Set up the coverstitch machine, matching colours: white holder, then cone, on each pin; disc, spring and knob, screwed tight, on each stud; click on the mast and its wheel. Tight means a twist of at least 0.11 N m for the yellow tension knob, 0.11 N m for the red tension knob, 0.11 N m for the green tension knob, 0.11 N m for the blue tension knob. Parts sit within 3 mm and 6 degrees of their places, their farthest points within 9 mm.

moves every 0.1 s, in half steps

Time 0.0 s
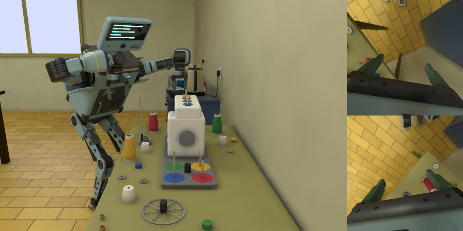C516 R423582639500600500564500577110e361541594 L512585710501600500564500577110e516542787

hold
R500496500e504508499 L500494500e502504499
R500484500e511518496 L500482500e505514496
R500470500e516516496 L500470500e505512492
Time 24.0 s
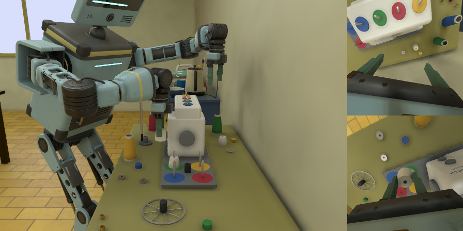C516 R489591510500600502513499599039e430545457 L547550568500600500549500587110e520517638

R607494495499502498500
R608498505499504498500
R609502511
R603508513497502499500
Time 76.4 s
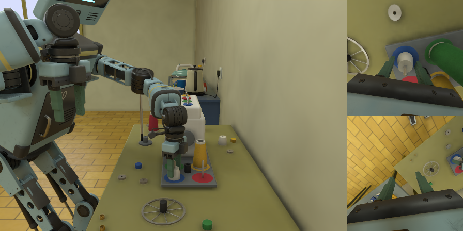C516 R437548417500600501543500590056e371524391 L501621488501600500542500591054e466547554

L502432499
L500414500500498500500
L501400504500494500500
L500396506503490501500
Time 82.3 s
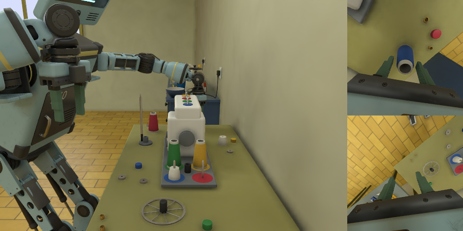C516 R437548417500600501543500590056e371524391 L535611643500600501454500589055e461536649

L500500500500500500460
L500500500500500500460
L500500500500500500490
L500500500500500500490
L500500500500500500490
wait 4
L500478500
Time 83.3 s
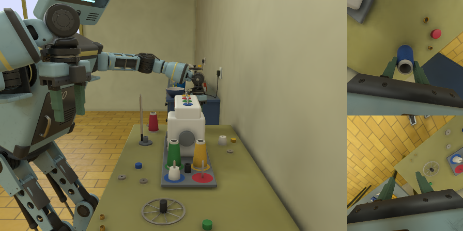C516 R437548417500600501543500590056e371524391 L535611643500600501454500589042e461536649

L500454500500502500500
L500428500500508500500
L499412498500512500500
L502398495500512500500
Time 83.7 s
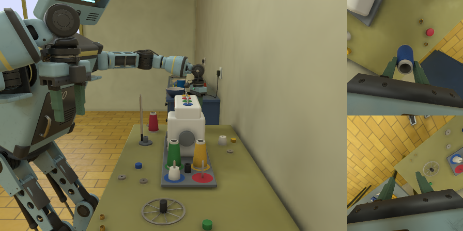C516 R437548417500600501543500590056e371524391 L535597643500600501458500591042e459531651

L501394491500512500500
L502390482500514500500
L502392478500514500500
L503394469500516500500e511452483
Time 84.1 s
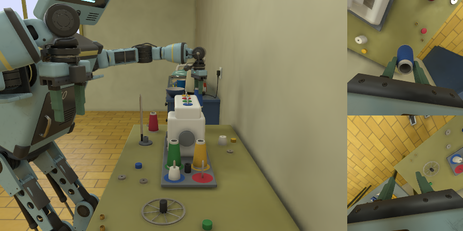C516 R437548417500600501543500590056e371524391 L536573640501600500467500594042e459523651

L504398460500514500500e513454476
L505404449500514500500
L507414438501514502500
L508424423500514500500
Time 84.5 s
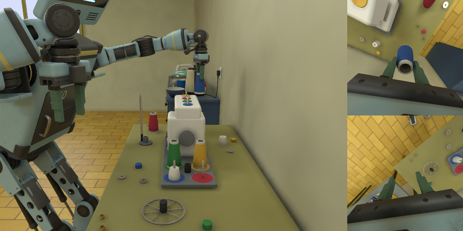C516 R437548417500600501543500590056e371524391 L536555631501600500477500597042e462514644

L507438410500514500500
L508456401500514500500
L510470394500514500500
L509486392500514500500
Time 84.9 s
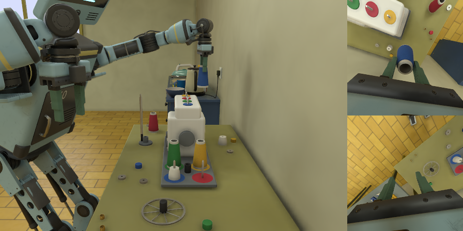C516 R437548417500600500543500590056e371524391 L538542608501600500488500599042e468508632

L507496393500514500500
L504500390500514500500
L500500389500514500500e518488434
L493500389500514500500
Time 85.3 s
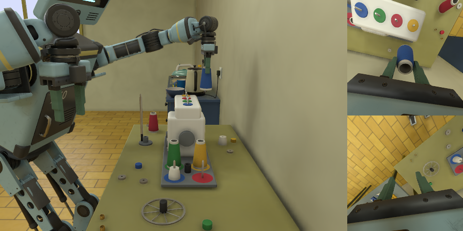C516 R437548417500600500543500590056e371524391 L539541583500600501499499600042e473506618

L488498393500514500500
L483498389499514498500
L479500391499514498500
L474500395500514500500
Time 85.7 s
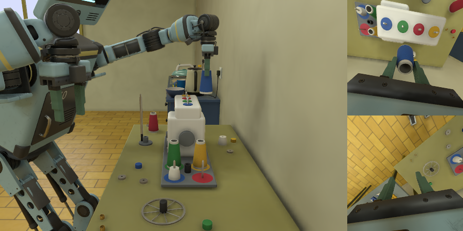C516 R437548417500600500543500590056e371524391 L536541560501600501510499600042e476505604

L469500394498514501500
L464500396498514501500
L458500398500514500500
L453498400500514500500
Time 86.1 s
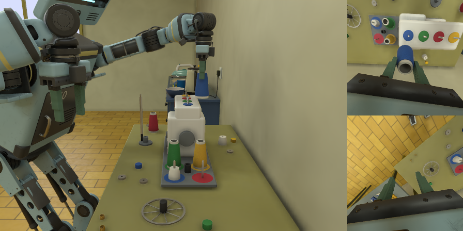C516 R437548417500600500543500590056e371524391 L528541537501600500520499598042e476505590

L449498404500514500500
L447504402500514500500
L446510405500514500500
L446520407500514500500
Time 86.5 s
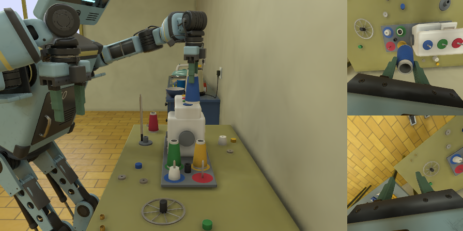C516 R437548417500600501543500590056e371524391 L517542515501600501531499595042e474505577

L448530411498514501500e486508439
L452548417498514501500e487514443
L457564424500514500500
L464578437500512500500
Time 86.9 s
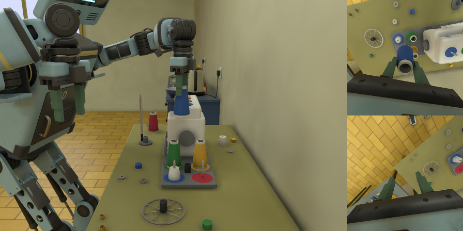C516 R437547417500600501543500590056e371524391 L506552497501600500541499591042e470509564

L471592451500512500500
L479598467498514501500
L485602478498514501500
L494590489500512500500
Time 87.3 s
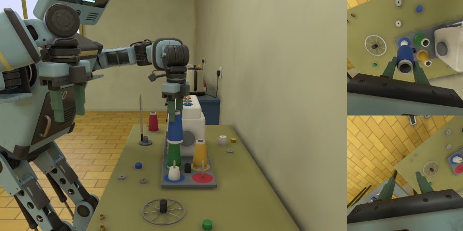C516 R437548417500600501543500590056e371524391 L502574488501600500549499587042e470520559

L498572494500510500500
L499552498
L498532501
L499516503
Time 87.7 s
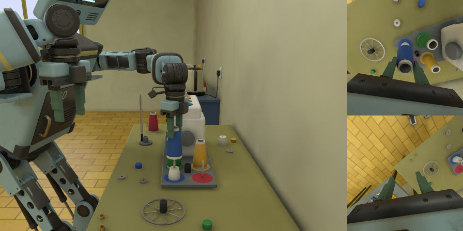C516 R437548417500600501543500590056e371524391 L501586488501600500553499585042e471527559

hold
hold
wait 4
L501504497
L501510497
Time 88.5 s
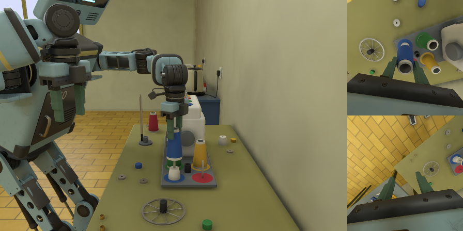C516 R437548417500600501543500590056e371524391 L501587488501600500553499585042e471527559

L500514500
L500516500
L500522500
L498530501
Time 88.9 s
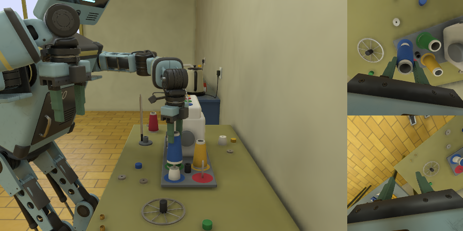C516 R437548417500600501543500590056e371524391 L502591488501600500553499585042e471529559

L498540501
L499548498
L499552498
L500548500
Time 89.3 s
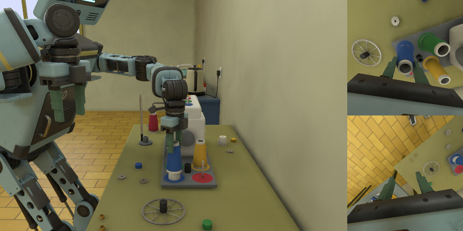C516 R437548417500600501543500590056e371524391 L501601488501600500553499585042e470535558

L501536502
L500524500
L500512500
hold
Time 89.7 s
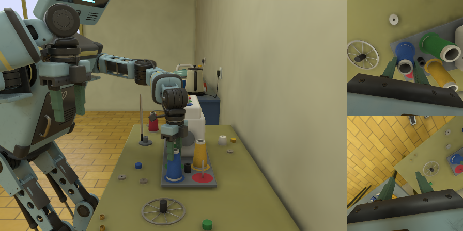C516 R437548417500600501543500590056e371524391 L501606488501600500553499585042e469538557

hold
hold
L500500500500500500514
hold
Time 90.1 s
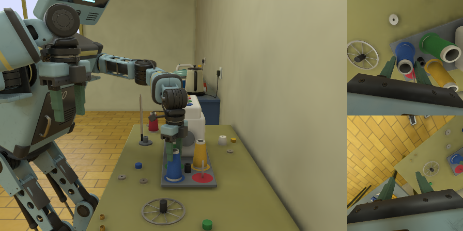C516 R437548417500600501543500590056e371524391 L501607488501600500553499585055e469538557

hold
hold
L500488500
L500470500
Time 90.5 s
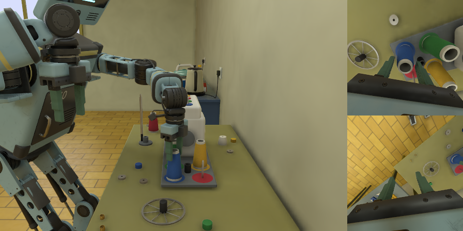C516 R437548417500600501543500590056e371524391 L501606488501600500553499585056e469538557

L498450505500498500500
L493434515500496500500
L483428534500494500500
L468434559500490500500
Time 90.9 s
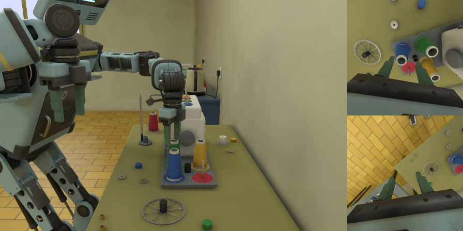C516 R437548416500600501543499590056e371524391 L498591493501600500550499587056e473530564

L460446577500490500500
L456454584501490502500
L453460588501488502500e516460594
L452464588501488502500e509464593
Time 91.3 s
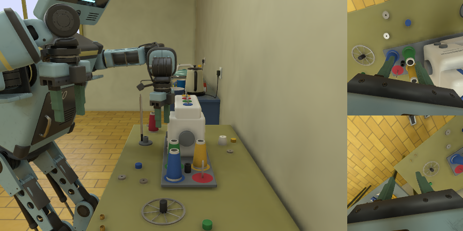C516 R437548417500600501543499590056e371524391 L490582509502600500544500590056e478521585

L452466590501490502500
L455468593501490502500
L462468593503488501500
L467466595503488501500
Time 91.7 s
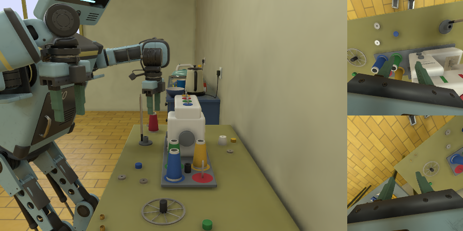C516 R437548417500600501543499590056e371524391 L480574531501600500535499594056e478516606

L471466596501488502500
L478468597501488502500e472484598
L487466598501490502500e465486596
L494466600501490502500e457492597
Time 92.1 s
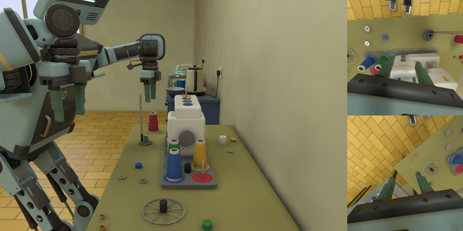C516 R437547417500600501543499590056e371524391 L476567549501600500528500596056e472512627

L501468600501488502500e452494590
L506468598503488501500
L514466597502490499500
L521468597500490500500
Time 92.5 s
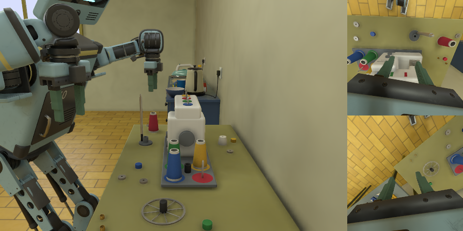C516 R437548417500600501543499590056e371524391 L478559574501600500519500598056e461513646

L525468597500488500500
L526468595501488502500
L528470592503490501500
L528470592502490499500
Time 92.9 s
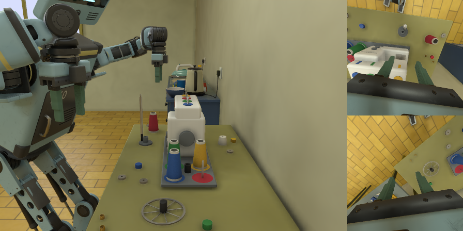C516 R437548417500600501543499590056e371524391 L483552595500600500511500599056e449516660

L524472583500490500500e457504533
L522476571500492500500
L515484552502494499500
L510492533502496499500
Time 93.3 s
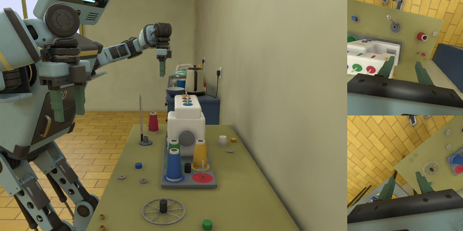C516 R437548417500600501543499590056e371524391 L487548609500600500505500600056e441518665

L506496517
L502498506500498500500
hold
hold
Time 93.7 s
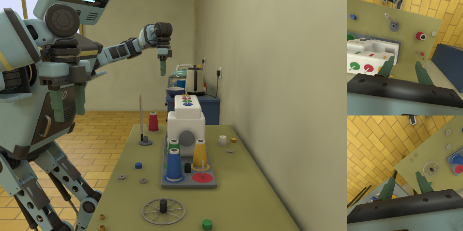C516 R437548417500600501543500590056e371524391 L488547610500600500504500600056e440518666

B501501503
B504503511
B508506522
B513510534
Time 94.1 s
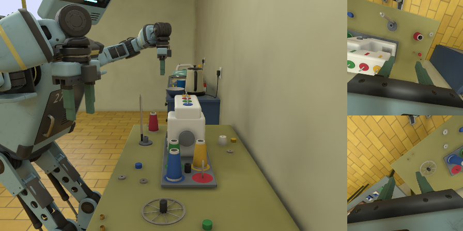C516 R445548421500600501539499592056e378524392 L487547617500600500499500600056e438518669

B517514545
B520517554
B523519562
B525521569
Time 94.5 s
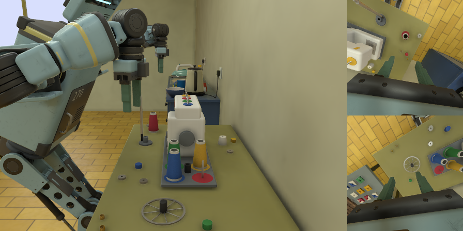C516 R475548442500600501522499598056e411524401 L482547642500600500482500598056e426518684

B526523573
B527524576
B528524577
B527523576
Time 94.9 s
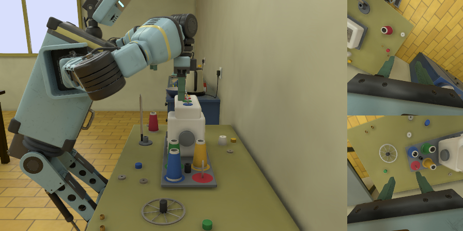C516 R505548473500600500502500600056e455524423 L471547670500600500463500593056e405518702

L500500500 B526523573
B524521569
B523519563
B520517555
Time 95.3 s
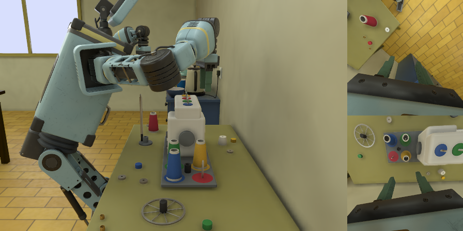C516 R530548515499600500479500598056e490524451 L452547699500600500442501582056e383518713

B517514546
B512510535
B508507524
B504504512
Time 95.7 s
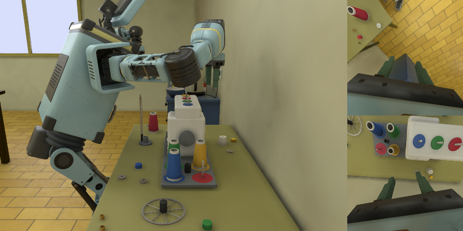C516 R537548533499600500470500595056e506524469 L443547709500600500435501576056e369518717

hold
hold
hold
hold
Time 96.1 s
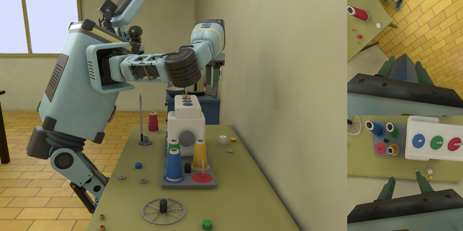C516 R537548533500600500469499595056e506524469 L442547709500600500435500576056e369518717

hold
R506510515500498500503
R514524531
R524538547500498500500
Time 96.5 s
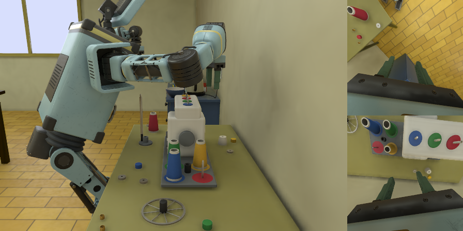C516 R539551538500600500468499595059e508525472 L442547709500600500435500576056e369518718

R528546560500496500500
R533554571500494500500
R535558577500494500500
R535562577502494499500
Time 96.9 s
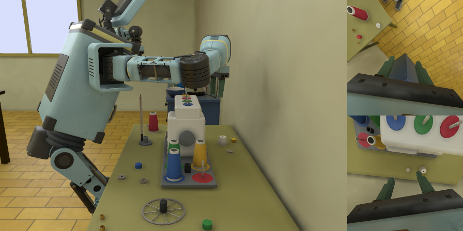C516 R546563554499600500465499594059e517528483 L442547709500600500435500576056e369518718

R535562577501494497500
R536564574499494498500
R536566574500494500500e527518567
R533570571502494499500
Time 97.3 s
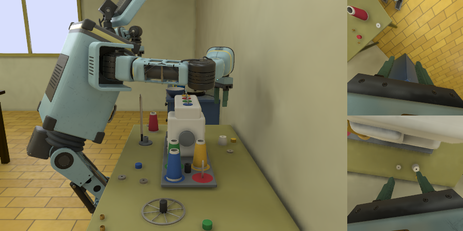C516 R553575568498600500461499592059e523533498 L442547709500600500435500576056e369518718

R531574567501494497500
R528580560501494497500
R526586552502494499500
R520590542500494500500
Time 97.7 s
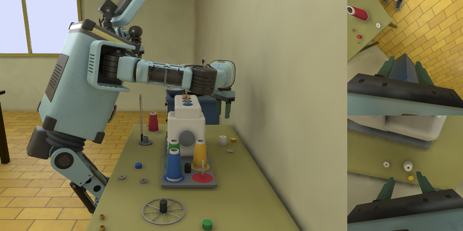C516 R559595583498600501457498590059e526540511 L442547709500600500435500576056e369518718

R515592529499494498500
R508582516501496497500
R505568507502496499500
R503546501
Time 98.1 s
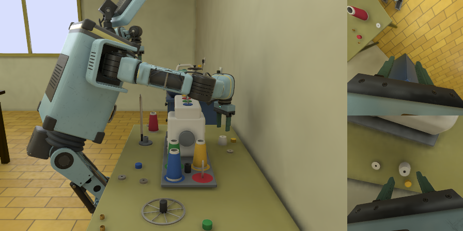C516 R561612587499600501454498589059e526548517 L442547709500600500435500576056e369518718

R500530500
R500514500
hold
hold
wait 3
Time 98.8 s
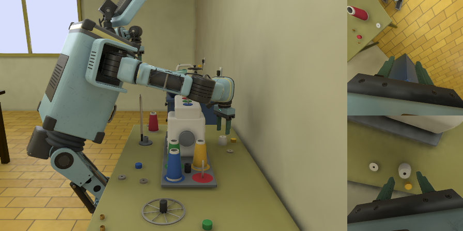C516 R561615587499600501454498589059e525549518 L442547709500600500435500576056e369518718

R500500500
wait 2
Re503488501
Re505476502
Re507470502
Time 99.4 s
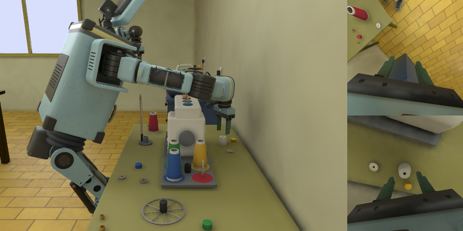C516 R561615587499600501454498589059e526547518 L442547709500600500435500576056e369518718

Re508468504
Re506468504
Re505466507
R500500500
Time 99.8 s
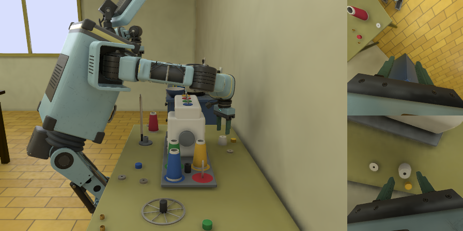C516 R561615587499600501454499589059e527540519 L442547709500600500435500576056e369518718

Re501488504
R499502498
hold
hold
hold
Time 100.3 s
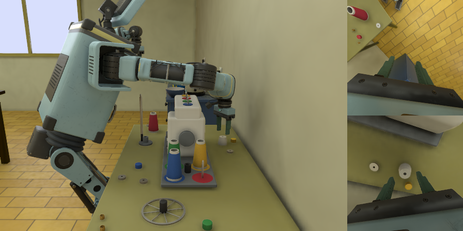C516 R561615587499600501454498589059e527538520 L442547709500600500435500576056e369518718

R500518500
R501536497
R501546497
R499548498
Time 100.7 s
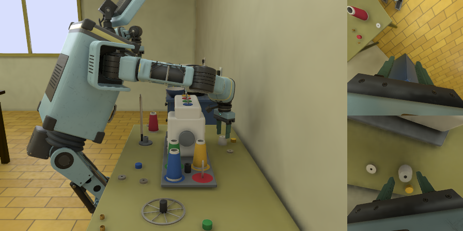C516 R561620586499600501454498589059e527542521 L442547709500600500435500576056e369518718

R500540500
R500528500
hold
R500504500
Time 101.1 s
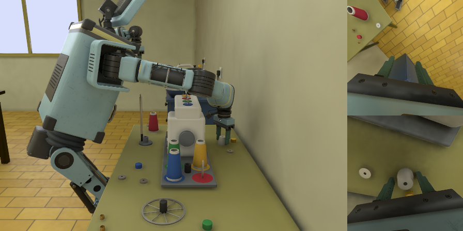C516 R561628587499600501454498589059e527545522 L442547709500600500435500576056e369518718

hold
hold
R500500500500500500460
R500500500500500500460
R500500500500500500460
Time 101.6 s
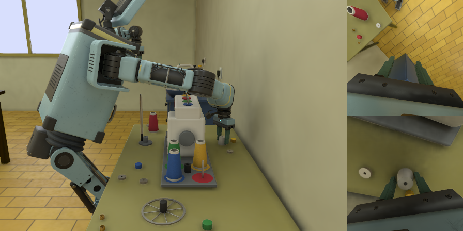C516 R561628587499600501454498589043e527545522 L442547709500600500435500576056e369518718

R500500500500500500460
R500500500500500500490
R500500500500500500490
R500500500500500500490
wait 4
R499482498
R500462496500502500500
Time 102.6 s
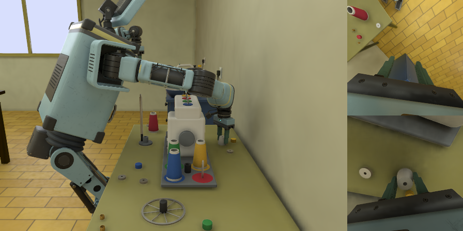C516 R561627587499600501454498589041e527544522 L442547709500600500435500576056e369518718

R506446481500506500500
R509440460500510500500
R515442437500512500500
R518450421498514501500
